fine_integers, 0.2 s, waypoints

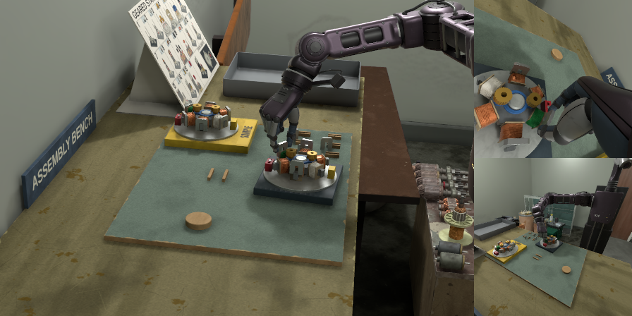R 462 -301 79, -5 -2 -100, 58 82 -4, 13, tips 14 21 105, 13 56 106, 6 38 53, -8 36 47, -19 35 42. Base. Camera 245 1136 734, 19 -88 -43, -97 -22 3
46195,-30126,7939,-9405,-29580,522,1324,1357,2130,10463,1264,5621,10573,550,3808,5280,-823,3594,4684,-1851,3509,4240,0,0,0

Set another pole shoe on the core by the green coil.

46216,-30136,7869,-9406,-29577,520,1878,1357,1630,10463,1364,6021,10573,548,3762,5352,-830,3464,4676,-1814,3512,4283,0,7,4
